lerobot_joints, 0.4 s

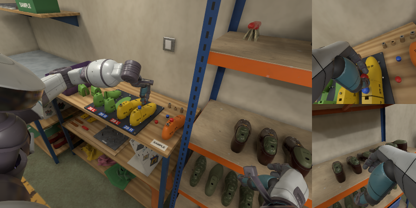R joints 72 80 -36 131 -132 48 -86, 689 -281 1082, 39 58 -71, 91 -38 19, 80, tips 21 8 153, 30 108 155, 6 108 154. L joints 93 65 -54 126 48 -107 87, 656 356 996, 0 0 -100, -75 -66 0, 12, tips 21 -41 153, 30 -72 154, 6 -74 154. Torso joints 390. Base. Camera 268 -335 1514, 47 68 -57, 84 -54 4
{"right_j1.pos": 72.3, "right_j2.pos": 79.7, "right_j3.pos": -35.9, "right_j4.pos": 131.3, "right_j5.pos": -131.5, "right_j6.pos": 48.3, "right_j7.pos": -85.9, "right_grip.pos": 67, "right_thumb_x.pos": 21.5, "right_thumb_y.pos": 8.1, "right_thumb_z.pos": 153.1, "right_index_x.pos": 29.8, "right_index_y.pos": 107.8, "right_index_z.pos": 154.7, "right_middle_x.pos": 6.0, "right_middle_y.pos": 108.3, "right_middle_z.pos": 154.4, "left_j1.pos": 92.7, "left_j2.pos": 65.3, "left_j3.pos": -53.6, "left_j4.pos": 126.3, "left_j5.pos": 48.4, "left_j6.pos": -106.7, "left_j7.pos": 87.0, "left_grip.pos": 10, "left_thumb_x.pos": 21.1, "left_thumb_y.pos": -40.6, "left_thumb_z.pos": 153.1, "left_index_x.pos": 30.1, "left_index_y.pos": -72.4, "left_index_z.pos": 154.3, "left_middle_x.pos": 5.5, "left_middle_y.pos": -73.8, "left_middle_z.pos": 153.9, "t1.pos": 389.8, "forward.pos": 0.0, "left.pos": 0.0, "turn_left.pos": 0.0}

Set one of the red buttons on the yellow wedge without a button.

{"right_j1.pos": 72.4, "right_j2.pos": 79.5, "right_j3.pos": -36.0, "right_j4.pos": 131.2, "right_j5.pos": -131.5, "right_j6.pos": 48.5, "right_j7.pos": -86.1, "right_grip.pos": 67, "right_thumb_x.pos": 21.8, "right_thumb_y.pos": 8.0, "right_thumb_z.pos": 153.1, "right_index_x.pos": 29.8, "right_index_y.pos": 108.0, "right_index_z.pos": 154.8, "right_middle_x.pos": 6.0, "right_middle_y.pos": 108.4, "right_middle_z.pos": 154.4, "left_j1.pos": 87.6, "left_j2.pos": 78.0, "left_j3.pos": -50.2, "left_j4.pos": 130.5, "left_j5.pos": 52.3, "left_j6.pos": -106.2, "left_j7.pos": 94.3, "left_grip.pos": 0, "left_thumb_x.pos": 22.2, "left_thumb_y.pos": -51.8, "left_thumb_z.pos": 150.1, "left_index_x.pos": 29.7, "left_index_y.pos": -65.1, "left_index_z.pos": 151.7, "left_middle_x.pos": 5.8, "left_middle_y.pos": -70.4, "left_middle_z.pos": 152.4, "t1.pos": 390.0, "forward.pos": 0.2, "left.pos": -0.1, "turn_left.pos": 0.0}
